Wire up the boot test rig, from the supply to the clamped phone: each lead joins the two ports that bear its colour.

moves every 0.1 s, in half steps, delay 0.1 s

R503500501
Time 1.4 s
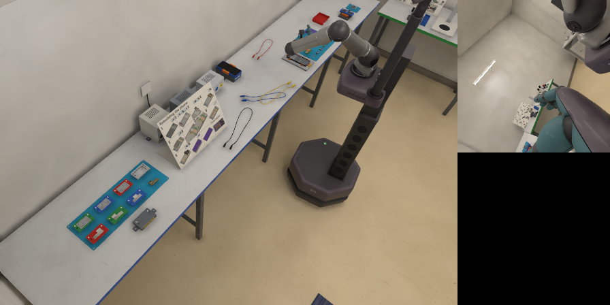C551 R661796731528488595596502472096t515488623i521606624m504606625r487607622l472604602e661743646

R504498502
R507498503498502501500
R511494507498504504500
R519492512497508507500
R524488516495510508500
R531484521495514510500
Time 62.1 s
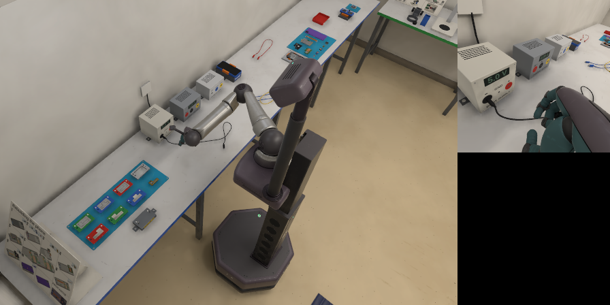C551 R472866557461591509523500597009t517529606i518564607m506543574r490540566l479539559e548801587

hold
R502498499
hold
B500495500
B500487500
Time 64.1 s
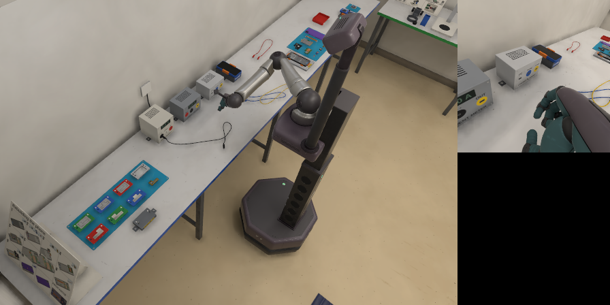C551 R524866629460591509522500598009t517529606i518564607m506543574r490540566l479539559e600800659

B500455501
B500462500
B500470500
B500479500
B500489500
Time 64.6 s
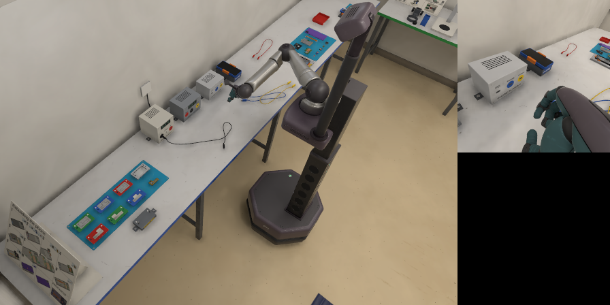C551 R536866645460591509522500598009t517529606i518564607m506543574r490540566l479539559e611800674

hold
hold
hold
hold
hold
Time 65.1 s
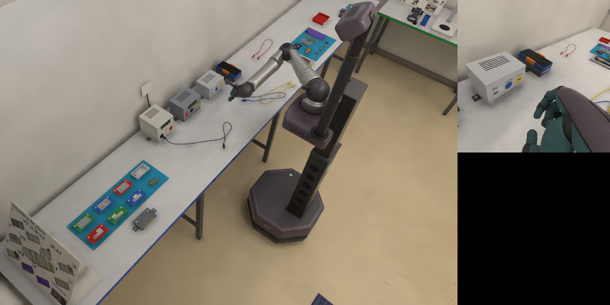C551 R536866645460591509522500598009t517529606i518564607m506543574r490540566l479539559e611800675

R501504483500484500500
R497508464501468502500
R496510451501458502500
R495508449499456503500
R495508449499456503500e509490504
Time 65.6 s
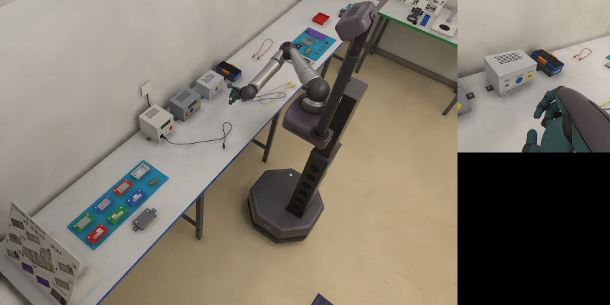C551 R535868637459591500500500600009t517529606i518564607m506543574r490540566l479539559e612798675

R493508450499454503500e511496503
R495508449499454503500
R493508450499454503500
R495508449498454501500
R493508450498454501500
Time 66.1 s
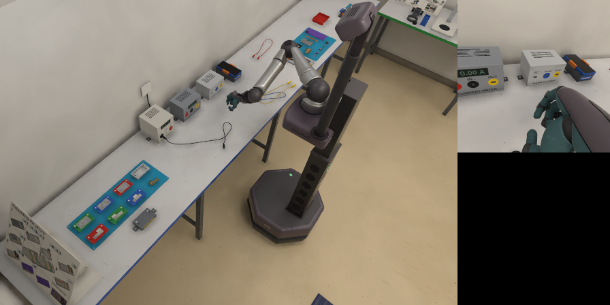C551 R533870625460590485464500593009t517529606i518564607m506543574r490540566l479539559e614796676

R495510449498454501500e508494502
R495510449499456503500e508498505
R495512449499456503500e503496501
R493512450499454503500e503492501
R492514451498454501500e496488498
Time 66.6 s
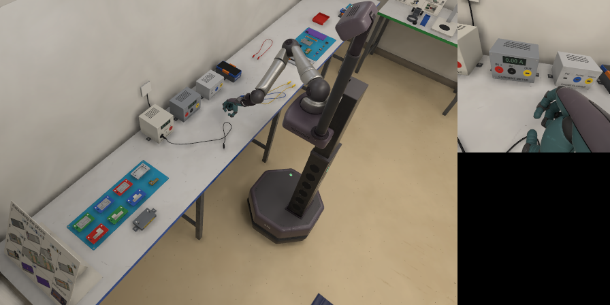C551 R531872613467590471434500575009t517529606i518564607m506543574r490540566l479539559e615794676

R493514450498454501500e497490499
R493514450498456501500e492490498
R493518450498456501500e489494497
R493520453498456501500
R493522453498454501500
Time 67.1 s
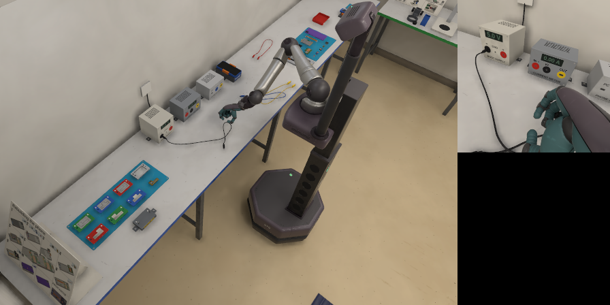C551 R530877602479589460412500547009t517529606i518564607m506543574r490540566l479539559e612792675

R494522452498454501500
R494524452498454501500
R496528455498456501500
R496530458498456501500
R497530460498456501500
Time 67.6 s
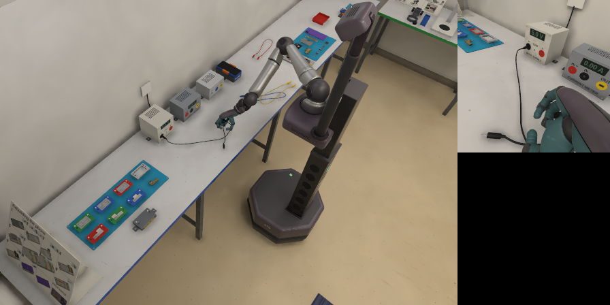C551 R529883591494589455401500513009t517529606i518564607m506543574r490540566l479539559e604789672

R497528464498460501500
R497518476498474501500
R500508488
hold
R503500501500500500500
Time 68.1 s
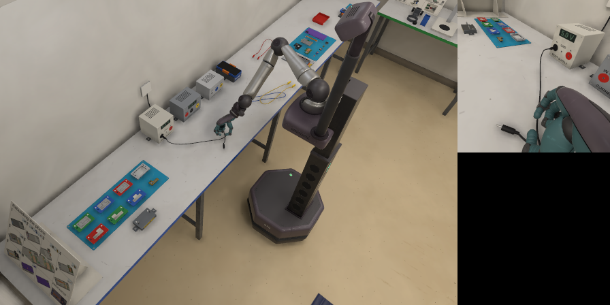C551 R528887586502588453400500494009t517529606i518564607m506543574r490540566l479539559e598788668

hold
R503500498
R503500486
R507500473500498500500
R508504460
R508510455499498498500
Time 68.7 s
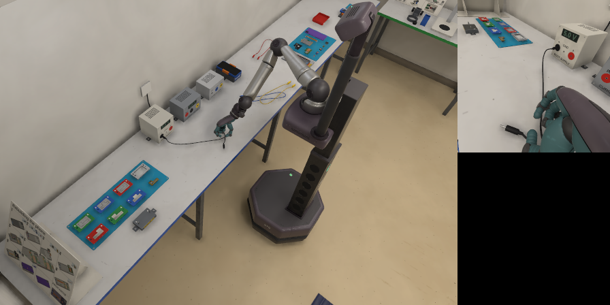C551 R529887582503588453400500493009t517529606i518564607m506543574r490540566l479539559e596789667

R508522460
R506532468
R506538480500498500500e496552498
R504538491
R503532498
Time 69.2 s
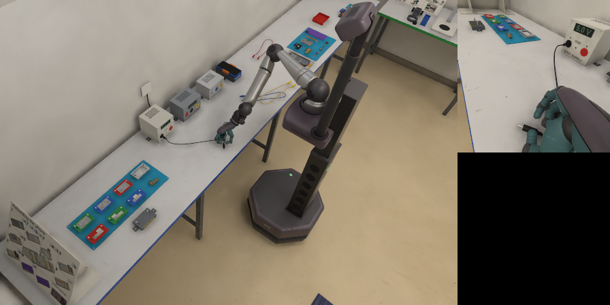C551 R530894576504588453400501492009t517529606i518564607m506543574r490540566l479539559e593799666

R503528501
R502520503
R502514503
hold
R503502501
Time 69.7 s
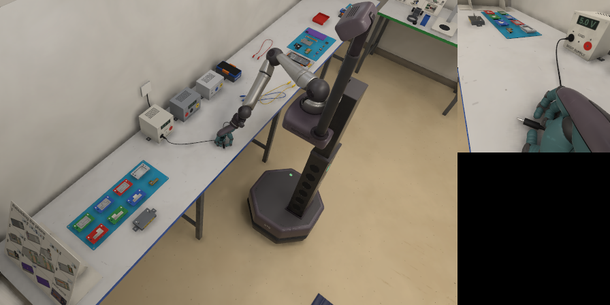C551 R530899576504588453400500492009t517529606i518564607m506543574r490540566l479539559e594803666

Rt500504501i500496501
hold
Ri500495500
Rt500503500i501495500
Ri501495500
Rt500502500i501495500
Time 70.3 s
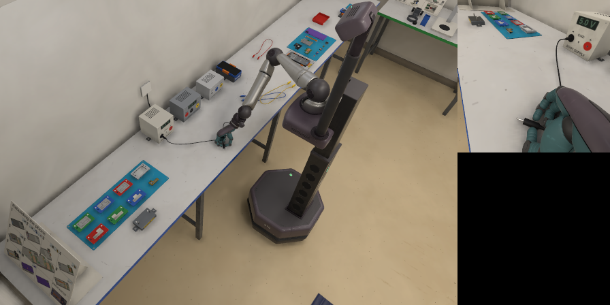C551 R530899576504588453400500492002t518534606i519558608m506543574r490540566l479539559e594803666

Rt500497500i500497500
Rt500503498i500496498m500500499r500500499
Rt500509496i501492495m500500497r500500497l500500497
Rt501513494i502489493
R503502501m500500497r500500497l501500497
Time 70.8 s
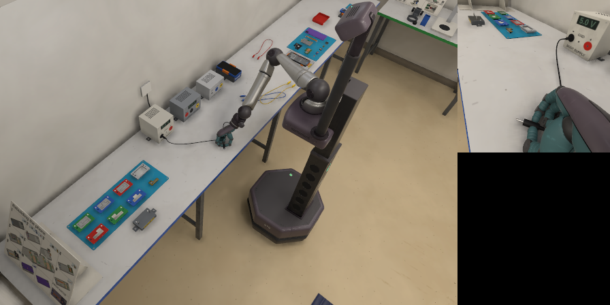C551 R530899576504588453400500492000t518535606i520555607m506543572r490540563l478539557e594804666

Rt501512494m500500497r500500497l501501498
R503500501i500488493m500500497l501501498
R503492501m500500497r500500497l500500498
R502482499m500500497l500500498
R502466499t501510495i502490495m500500497r500501497l500500498
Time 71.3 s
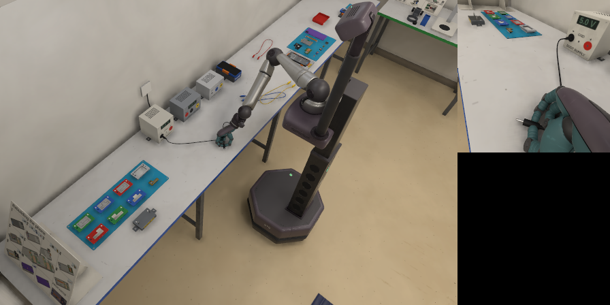C551 R530898576504588453400501492000t518535606i519555607m506543568r490540560l479540554e594802666

R502456499t500507497i501493497m500500497l500501498
R503450501t500505497i501494497m500500497r500501498l500501498
R503452501m500501498r500501498
R502468499l500501499
R502484499m500501499r500502499
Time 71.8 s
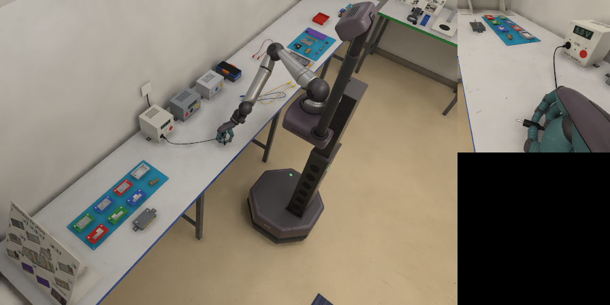C551 R530889576504588453400500492000t517535606i519555608m506544563r490542556l478541551e593792666

hold
hold
hold
R498488508500516500500
R495478515501530497500e519514512
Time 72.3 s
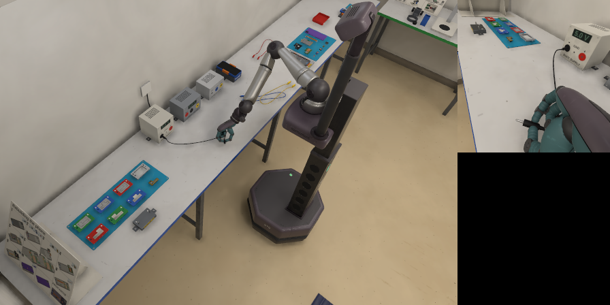C551 R530888576503588453400501495000t517535606i519555608m506545563r490543556l478542551e593792666

R492470521501540497500e519514516
R490472522501542497500e516516511
R488474523501544497500e510514508
R488480526501544497500e508520505
R486480527501544497500
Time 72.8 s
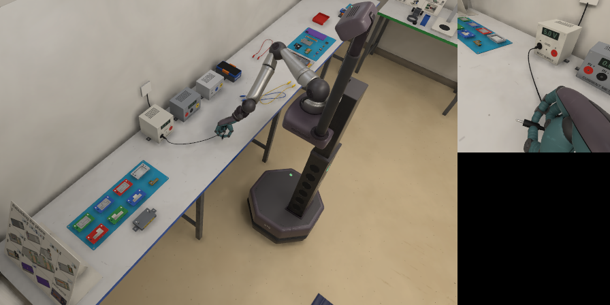C551 R526882582490588454404503527000t517535606i519555608m506545563r490543556l478542551e597796668

R484482528501542497500
R484486528499542498500
R485488530498542497500
R485490530498544497500e491522494
R485492530501544497500e488526491
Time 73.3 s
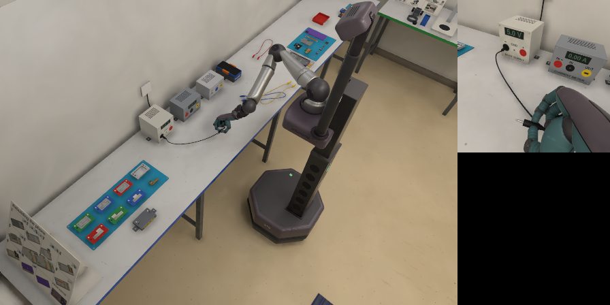C551 R522879589477588459419506558000t517535606i519555608m506545563r490543556l478542551e596799668

R484494528501544497500
R483496529499542498500
R483498529498542497500
R484500531499542498500
R481500530499544498500
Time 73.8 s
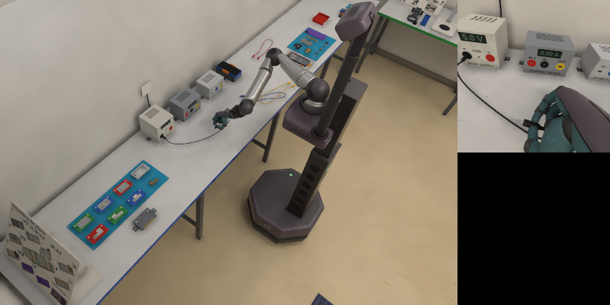C551 R517878596467589468443508582000t517535606i519555608m506545563r490543556l478542551e592804665

R483502529499544498500e480526482
R482502528496544498500e481530481
R483504529497542499500
R482504528497542499500
R480506529499542498500
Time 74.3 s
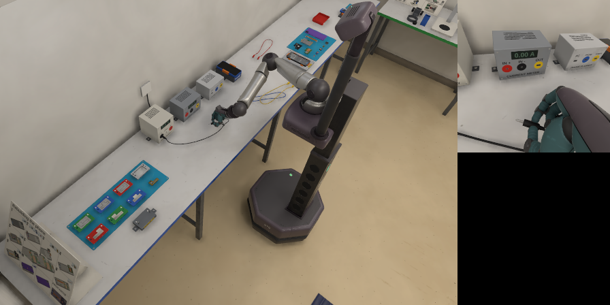C551 R512879603459589479473511596000t517535606i519555608m506545563r490543556l478542551e588809660

R480508529499544498500
R482510528497544499500
R481510526497542499500e479526473
R481510526497542499500e481530472
R480510524497542499500
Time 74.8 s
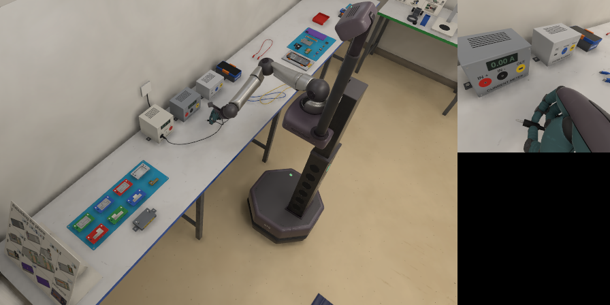C551 R507882609455589492507513599000t517535606i519555608m506545563r490543556l478542551e582814654

R478512525498544501500
R480512524498544501500
R480514524497544502500
R480514524497542502500
R479516522497542502500
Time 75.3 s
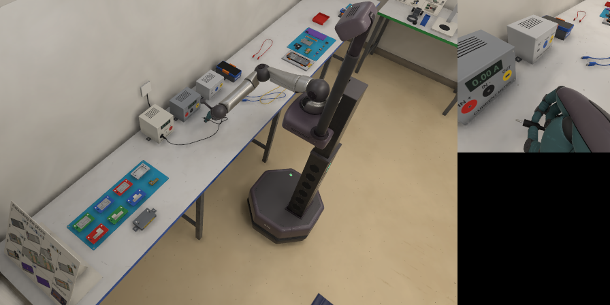C551 R501885615454589505540515590000t517535606i519555608m506545563r490543556l478542551e577819647

R479516522498542501500
R481516519498540501500
R487510513498528501500
hold
hold
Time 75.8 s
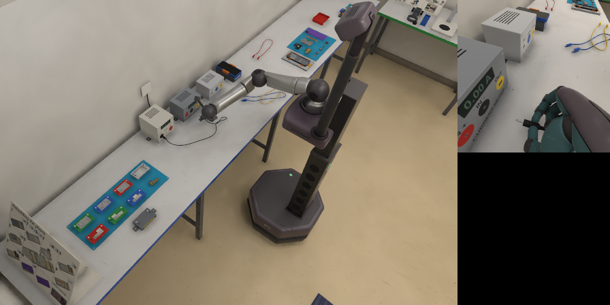C551 R497888619456589516562517577000t517535606i519555608m506545563r490543556l478542551e573822640

hold
R503498501
hold
R501498502e501508497
R494498509
R483498515
R473498521
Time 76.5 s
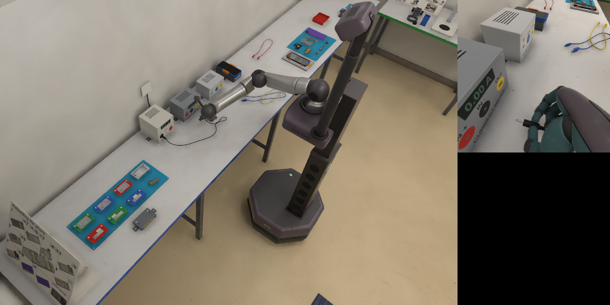C551 R496888620456589516562517577000t517535606i519555608m506545563r490543556l478542551e573822640

R470498523499500503500
R471498525
R474498523
R479498520501500502500
R483498515
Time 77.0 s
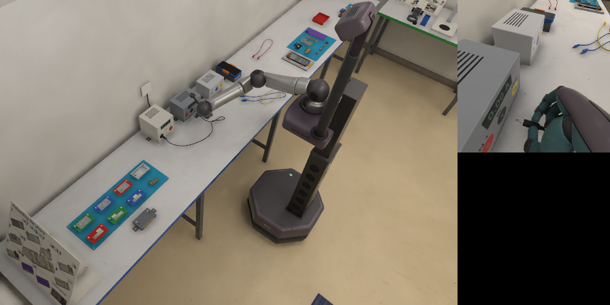C551 R489888625455588516561518577000t517535606i519555608m506545563r490543556l478542551e571821637

R487498510
R491498508
R494498509t501506498
R494498509
R494498506
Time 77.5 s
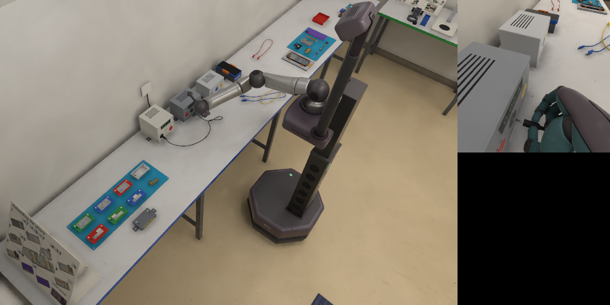C551 R486888628455588516561517577000t517535606i519555608m506545563r490543556l478542551e570820636

R494498506
R494498506
R494498506
hold
Rt502507497
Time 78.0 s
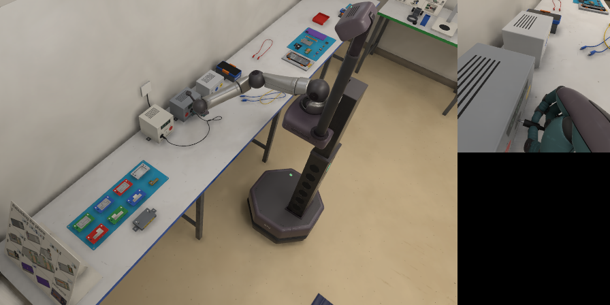C551 R485889629455588516561517577000t517535606i519555608m506545563r490543556l478542551e569820635

Rt502508496i501492496
Rt502510495i502491495
Rt502511495i502490494
Rt503515492i503486491m500500501
R499496505t504524484i505478483r499499501l501500501
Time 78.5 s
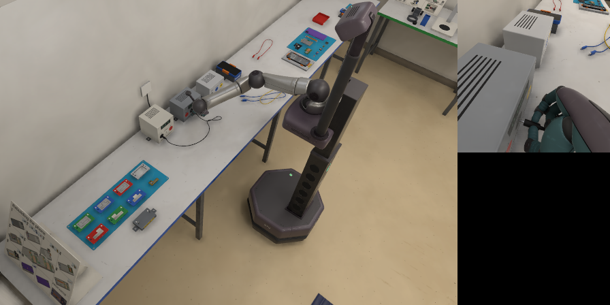C551 R484889629455588516561518577000t517535606i519555608m506545563r490543556l478542551e569820635

R495496508t506530477i507474476
R494496509
R492496510t506530476i507472475r500501499
R490496511m500500499l500500499
R488496512t506529477i508471474
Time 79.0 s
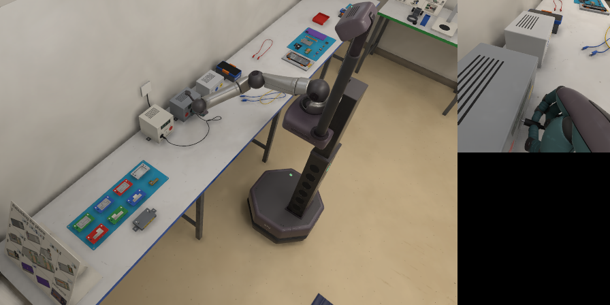C551 R483888629455588516561517577000t517537606i518556608m506545563r490543556l478542552e569819634

R487494513
R486494516
R487496513
R488496514
R488496514
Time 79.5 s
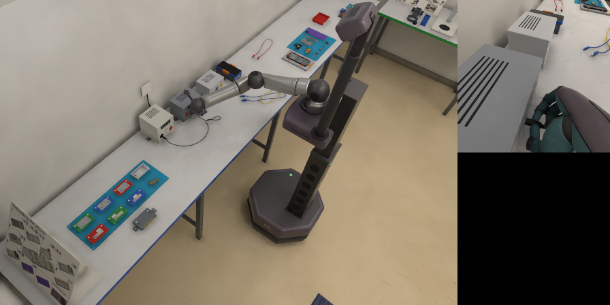C551 R482888630455588516561517577000t515539605i518557608m506545563r490543556l478542551e568819633

hold
R489496513
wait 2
R495496510
R497498507
R499498503
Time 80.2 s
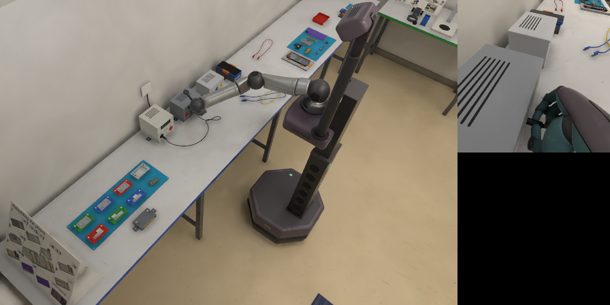C551 R481888630455588516561518577000t514539605i518558609m506545563r490543556l478542551e568819632

R503498501
R506498499
R508498498
R508498498
Rt506524481i507472478m500501499
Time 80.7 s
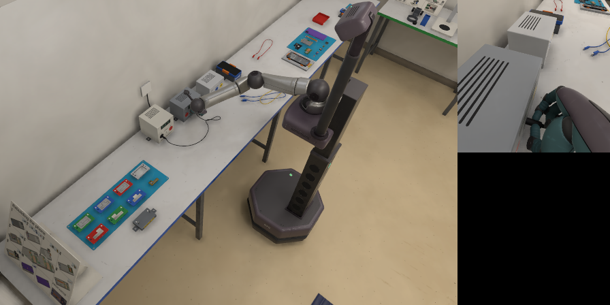C551 R482888630455588516561518577000t516539605i518558608m506545563r490543556l478542551e568819633

Rt505522483i506474480
Rt506525480i507472477
Rt506527477i508470474m500500501
R503498501
hold
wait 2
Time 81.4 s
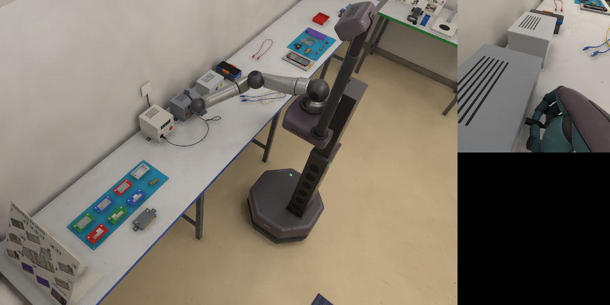C551 R482888630455588516561517577000t516539605i518558608m506545563r490543556l478542551e568819633

R503498501
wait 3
Rt506526479i508471476
Rt502514491i503484491
Rt500499500i500499500
Rt500498500i500502500
Rt500496500i499505500
Rt501492501i499508499m500499503r500498502l500499502
Ri499507499m500498507r500499504l500499503
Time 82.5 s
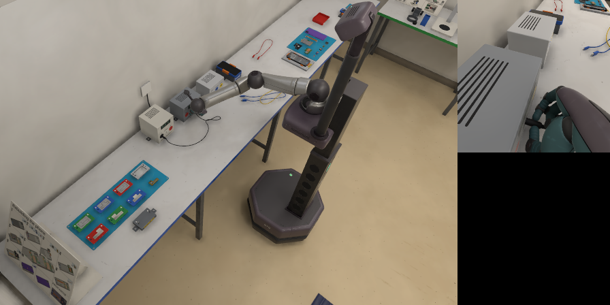C551 R482888630455588516561517577006t516533606i518563608m506545564r490543556l478542551e568819633

Rt502496500i500502499m500498507r500497504l501498506
Rm500499507r500499506l501499504
R506492499i500498500r500500504l500500503
R513484494m500501503r500500504l500500502
R519474493
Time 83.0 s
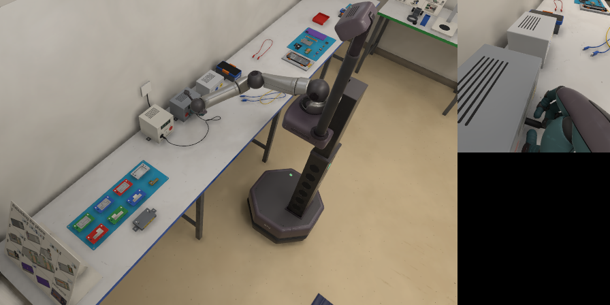C551 R482887629455588516561517577009t518529606i518565608m506543573r490541564l478540557e568818634

R524466490r500500502l501500501
R531462486501494497500m500500501l501500501
R539462476501486495500r500500501
R549460468505478492500l500499501
R559458462508472490500
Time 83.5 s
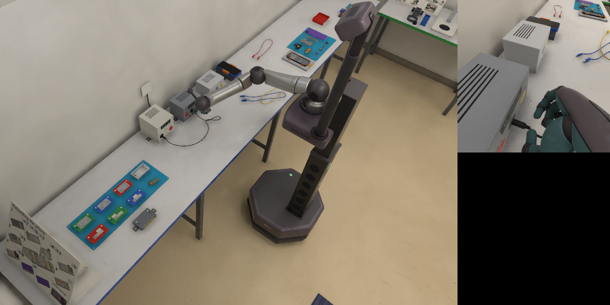C551 R490879625456589514556515582009t518530606i518564608m506543574r490540566l479539559e571815641

R565454456511468491500
R568454454511468491500e508442528
R566456455511468491500e500422519
R562460460511472491500e494406509
R555466464509476492500e491414501
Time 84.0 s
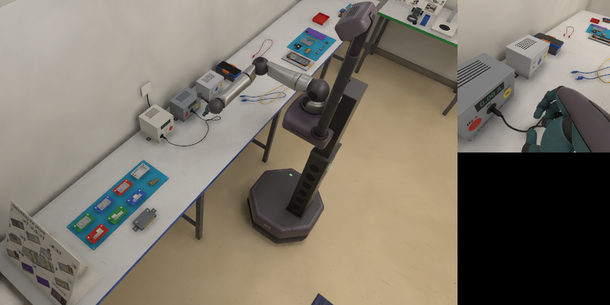C551 R504870615459591511535504594009t518530606i518564608m506543574r490540566l478539559e573801647

R545472470506480494500
R530480480504486495500e497442495
hold
hold
hold
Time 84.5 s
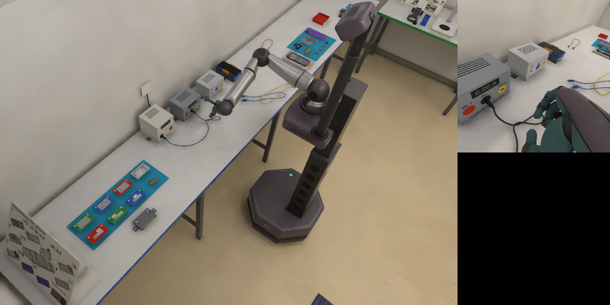C551 R510866610461591510525500597010t518530606i518564608m506543574r490540566l478539559e572790646

R503498501
hold
Re495482491
Re491452482
Re489426470
Re488420461
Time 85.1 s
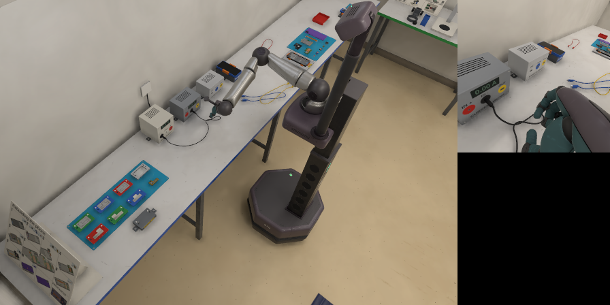C551 R510866610461591510525500597010t518530606i518564608m506543574r490540566l478539559e571783643

Re489422455
Re492424451
hold
R503496501
hold
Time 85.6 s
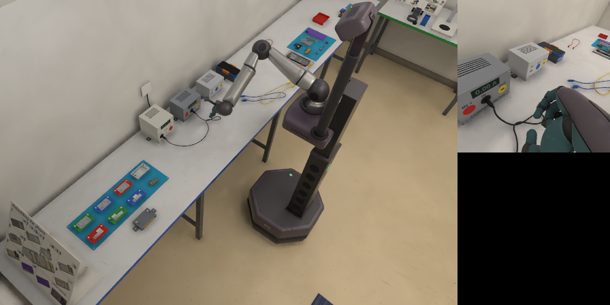C551 R510866610461591510525500597010t518530606i518564608m506543574r490540566l478539559e569770635

hold
B500498500
B500491500
B500481500
B500471500
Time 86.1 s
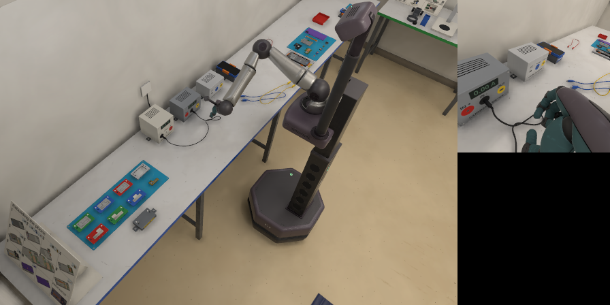C551 R512866613461592510525500597010t518530606i518564608m506543574r490540566l478539559e571770638

B500462500
B499454500
B499447500
B499441500
B500437501
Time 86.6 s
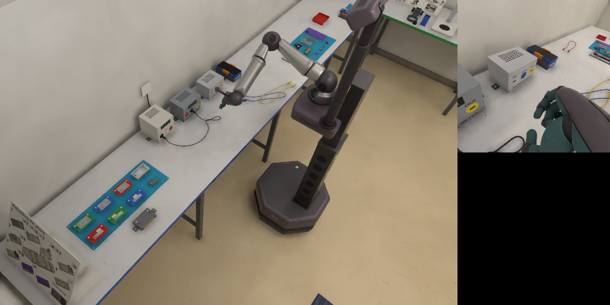C551 R527866634461591510525500597010t518530606i518564608m506543574r490540566l478539559e587770659

B500434501
B499432500
B499432500
B499433500
B500436500
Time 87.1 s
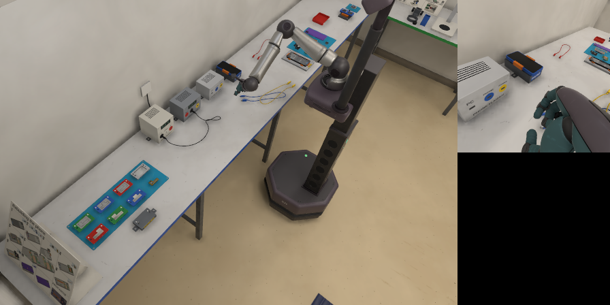C551 R549866664461591510525500597010t518530606i518564608m506543574r490540566l478539559e608770688

B500440500
B500446501
B499453501
B499461500
B500469500
